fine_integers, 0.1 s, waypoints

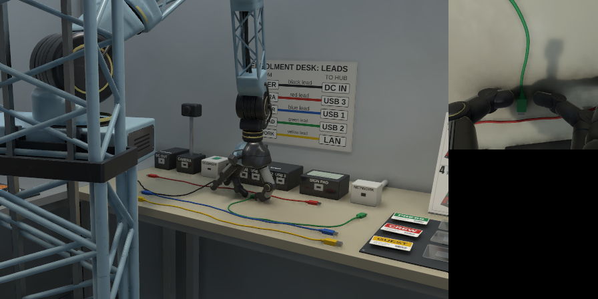R 567 -271 3, 7 0 -100, 50 86 4, 27, tips 0 -26 157, 30 125 157, 0 25 160, -30 125 157. Camera -802 -481 419, 96 21 -19, 21 -98 2
56711,-27094,345,8011,29724,301,2732,0,-2597,15705,3034,12483,15686,0,2465,16007,-3034,12515,15651

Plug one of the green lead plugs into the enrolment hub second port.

56672,-27039,192,7991,29730,336,1803,0,-2189,15816,3034,12474,15695,0,1965,16008,-3034,12556,15673
